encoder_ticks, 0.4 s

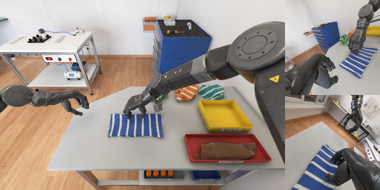R joints 114 5 -145 81 8 29 92, 484 36 70, 0 2 -100, 0 100 2, 40, tips 15 20 124, 21 74 126, 4 75 125, -13 74 121, -28 77 109. L joints 84 76 -89 106 109 -37 -1, 469 268 142, -5 -39 -92, -89 43 -14, 22, tips 15 -28 124, 21 -66 125, 4 -65 125, -13 -66 122, -27 -68 109. Torso joints 278. Base. Head 0 40. Camera 103 3 573, 73 0 -68, 0 -100 0
3348,2101,400,2972,2136,2373,3092,40,15,20,124,21,74,126,4,75,125,-13,74,121,-28,77,109,2999,2912,1038,3259,3283,1622,2031,22,15,-28,124,21,-66,125,4,-65,125,-13,-66,122,-27,-68,109,278,0,0,2048,2049,2502

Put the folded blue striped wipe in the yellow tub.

3278,2117,435,2948,2043,2352,3128,40,15,20,124,21,73,126,4,74,125,-13,75,121,-28,77,109,2999,2912,1038,3259,3282,1622,2031,22,15,-28,124,21,-66,125,4,-65,125,-13,-65,122,-28,-68,109,278,0,0,2048,2049,2502
